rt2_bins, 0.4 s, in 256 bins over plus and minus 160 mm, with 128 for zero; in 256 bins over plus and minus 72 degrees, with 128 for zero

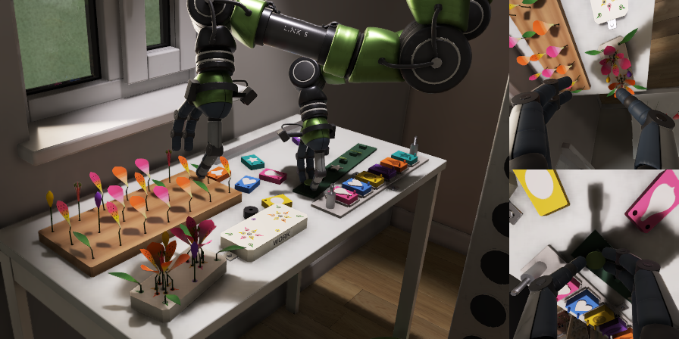R 340 29 30, 0 0 -100, 84 -54 0, 23, tips 0 -20 145, 12 20 146, -12 20 146. L 317 422 221, 24 14 -96, -92 35 -18, 64, tips 0 41 146, 12 -40 147, -12 -40 147. Base. Camera -318 1021 608, 58 -69 -43, -76 -65 4

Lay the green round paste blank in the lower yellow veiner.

0 105 96 148 128 128 113 239 128 128 128 128 128 128 128 128 128 128 128 128 128 128 128 125 128 128 128 128 128 128 128 128 128 128 128 128
